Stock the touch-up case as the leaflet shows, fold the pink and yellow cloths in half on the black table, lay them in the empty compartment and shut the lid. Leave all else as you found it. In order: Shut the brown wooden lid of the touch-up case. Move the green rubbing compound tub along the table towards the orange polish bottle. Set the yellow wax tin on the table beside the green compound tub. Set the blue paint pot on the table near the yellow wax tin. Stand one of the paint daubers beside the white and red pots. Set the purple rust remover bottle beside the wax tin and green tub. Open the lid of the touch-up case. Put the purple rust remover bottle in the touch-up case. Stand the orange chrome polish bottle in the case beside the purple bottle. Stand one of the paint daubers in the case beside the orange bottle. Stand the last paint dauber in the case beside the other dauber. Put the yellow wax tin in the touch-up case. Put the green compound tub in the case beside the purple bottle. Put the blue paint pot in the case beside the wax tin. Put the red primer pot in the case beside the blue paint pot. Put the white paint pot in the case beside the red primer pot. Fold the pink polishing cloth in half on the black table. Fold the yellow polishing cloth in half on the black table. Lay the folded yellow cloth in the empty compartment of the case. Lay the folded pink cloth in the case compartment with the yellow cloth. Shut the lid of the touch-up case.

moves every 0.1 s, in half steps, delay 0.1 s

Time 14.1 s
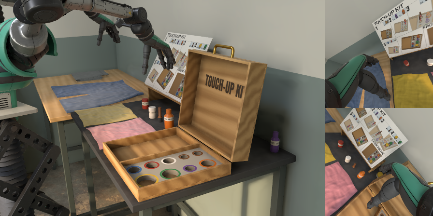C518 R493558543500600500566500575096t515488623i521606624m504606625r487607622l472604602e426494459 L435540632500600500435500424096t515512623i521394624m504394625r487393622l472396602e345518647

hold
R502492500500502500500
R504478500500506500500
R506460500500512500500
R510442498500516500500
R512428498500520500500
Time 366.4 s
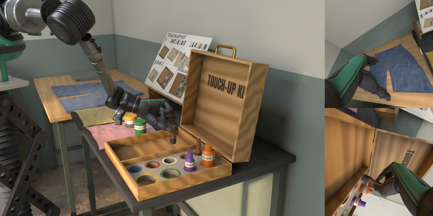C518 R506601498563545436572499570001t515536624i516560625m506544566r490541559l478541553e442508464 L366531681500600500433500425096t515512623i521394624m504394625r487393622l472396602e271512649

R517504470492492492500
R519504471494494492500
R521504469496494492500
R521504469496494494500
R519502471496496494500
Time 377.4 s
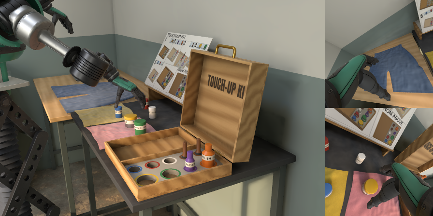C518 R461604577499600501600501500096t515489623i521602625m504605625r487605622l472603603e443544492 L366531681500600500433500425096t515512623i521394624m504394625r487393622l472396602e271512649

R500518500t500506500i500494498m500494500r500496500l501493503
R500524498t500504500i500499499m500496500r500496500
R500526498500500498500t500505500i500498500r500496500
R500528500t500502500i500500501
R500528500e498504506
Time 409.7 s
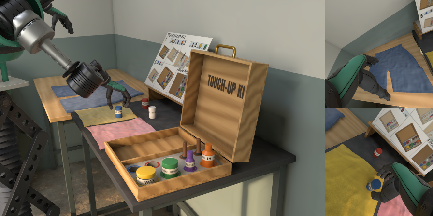C518 R444613606501600500586499550050t515514624i521579625m504580625r488580622l472582609e435558508 L366531681500600500433500425096t515512623i521394624m504394625r487393622l472396602e271512649

R500510500
R500504500
hold
hold
hold
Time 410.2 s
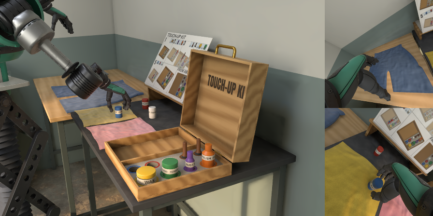C518 R444616606501600500586499550050t515514624i521579625m504579625r488580622l472582609e434559508 L366531681500600500433500425096t515512623i521394624m504394625r487393622l472396602e271512649

Rt500506500i500494500m500494500r500494500l500494500
Rt500511500i500489500m500489500r500488500l500489500
Rt500512500i500488500m500488500r500488500l500488500
Rt500501500i500499500m500499500r500494499l500495500
Rt500506498i499497499m500499499r500496500l500496500
Rt501512497i499494498m500498499r500498500
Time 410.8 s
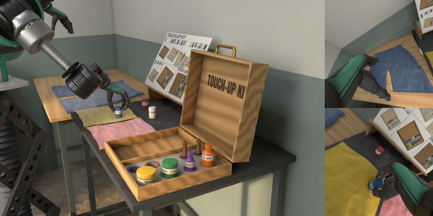C518 R444616606501600500586499550032t515523624i521570625m504570625r488567622l472570609e434559508 L366531681500600500433500425096t515512623i521394624m504394625r487393622l472396602e271512649

R500500500t501517496i500490498m500495499r500497500l501497500
Ri500490498
Rm500496499l500498500
Ri499489498m500495499r500499500
Rr500499500
Rt502515496r500499500l500499500
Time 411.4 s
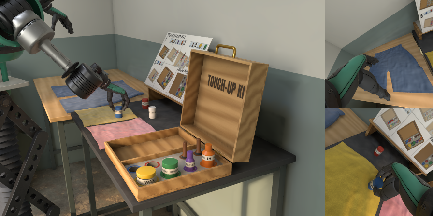C518 R444616606501600500586499550027t515526624i521569625m504568625r488564622l472566609e434559508 L366531681500600500433500425096t515512623i521394624m504394625r487393622l472396602e271512649

hold
hold
R500490496
R500478494
R502462490
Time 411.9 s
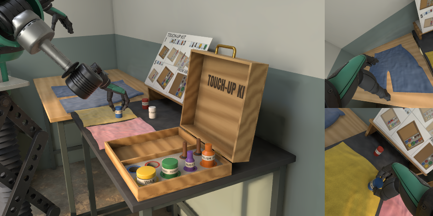C518 R444615606501600500586499550027t515526624i521569626m504568625r488563622l472565609e434559508 L366531681500600500433500425096t515512623i521394624m504394625r487393622l472396602e271512649

R504454484e518480485
R507456470500504500500
R511464456500508502500
R516478440500510502500
R520488431500514500500
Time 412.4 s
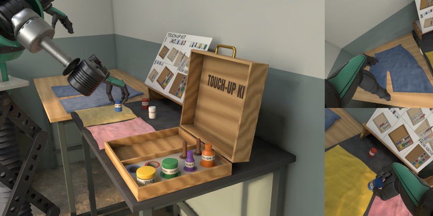C518 R445605600500600501588499548027t515526624i521569626m504568625r488563622l472565609e438554502 L366531681500600500433500425096t515512623i521394624m504394625r487393622l472396602e271512649

R520494427500514500500
R520494427500514500500
R520494429498514500500
R520496429498516500500
R520496429500516500500
